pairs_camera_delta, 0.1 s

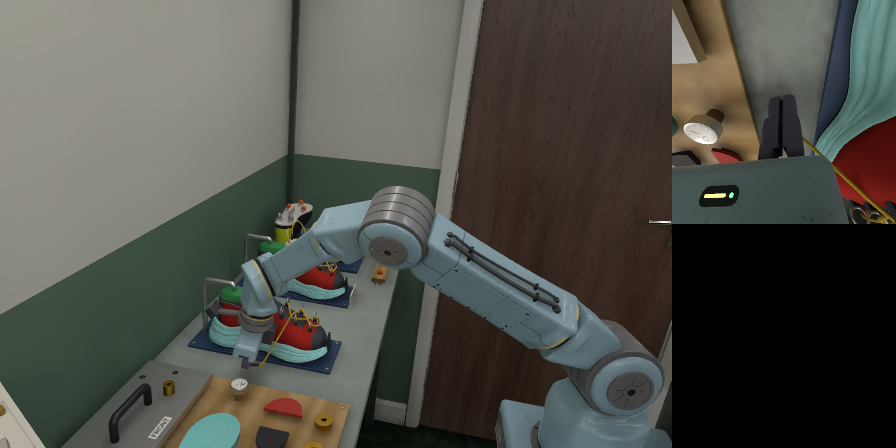R -183 279 981, -24 91 34, 5 -34 94, 2. Camera 630, 7 -94 -33

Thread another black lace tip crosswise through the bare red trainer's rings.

position x=-12 y=+12 z=+5 rotation rx=-0.3 ry=+0.1 rz=-0.4 grip=-2
